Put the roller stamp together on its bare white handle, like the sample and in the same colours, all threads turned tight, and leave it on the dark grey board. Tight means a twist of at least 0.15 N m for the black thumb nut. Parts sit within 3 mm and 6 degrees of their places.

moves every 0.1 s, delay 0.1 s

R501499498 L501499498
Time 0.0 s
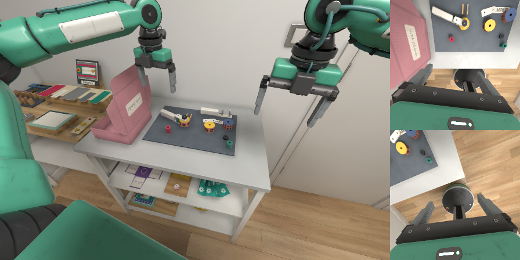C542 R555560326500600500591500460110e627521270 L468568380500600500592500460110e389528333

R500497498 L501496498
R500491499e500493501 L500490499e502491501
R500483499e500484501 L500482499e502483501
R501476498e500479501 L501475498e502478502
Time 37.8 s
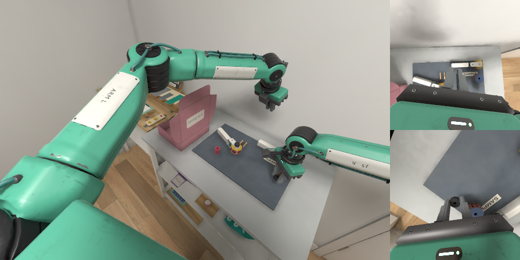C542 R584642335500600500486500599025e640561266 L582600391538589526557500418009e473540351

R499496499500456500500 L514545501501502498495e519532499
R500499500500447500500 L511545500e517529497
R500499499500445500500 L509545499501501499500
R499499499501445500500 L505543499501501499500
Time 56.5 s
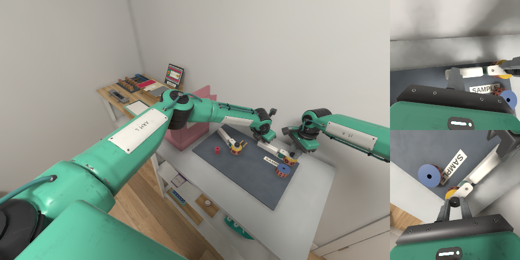C542 R616646366500600500495500600024e630563278 L591650393542587527553501415000e485570349

R499499499500554500500
R499499499500554500500
R499499499500551500500
R499499499500532500500e496498504
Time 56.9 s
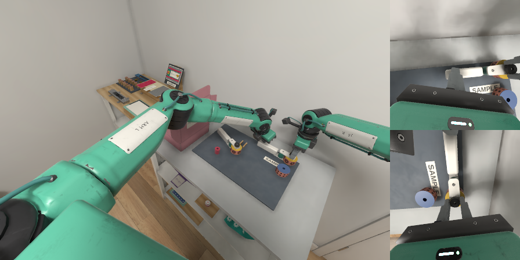C542 R616646366500600500576500565024e629562279 L591650393542587527553501415000e485570348

hold
R499499500500502500500
hold
hold
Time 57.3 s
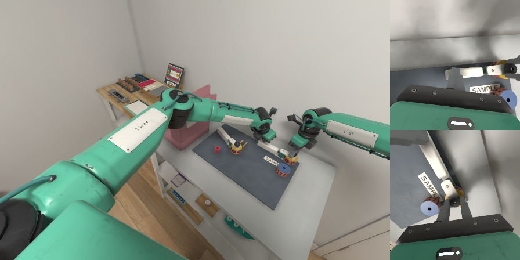C542 R616645367500600500587500549024e629560279 L591649393542587527553501415000e485569349

R499499499500477500512
R499499499500454500500
R499499499500446500500
R499499500500446500500
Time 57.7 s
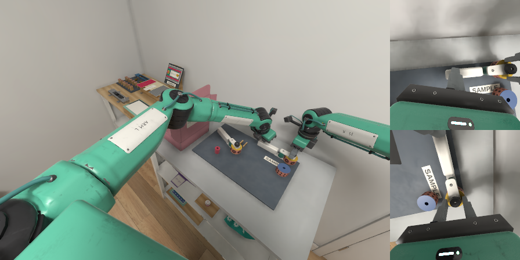C542 R616645366500600500566501575036e629561279 L591649393542587527553501415000e485569349

R499499499500446500500
R499499499500445500500
R500499499500445500500
R499499500500446500500
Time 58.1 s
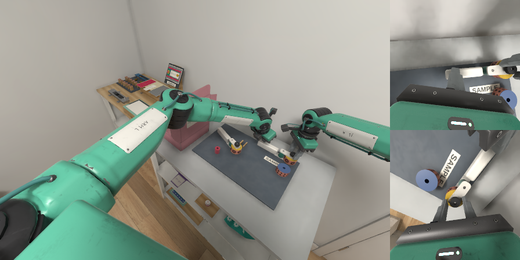C542 R616645366500600500480500598036e630564278 L591649393542587527553501415000e485569349

R499499500500446500500e496502504
R499499499500446500500
R499499499501446500500
R499499499500445500500
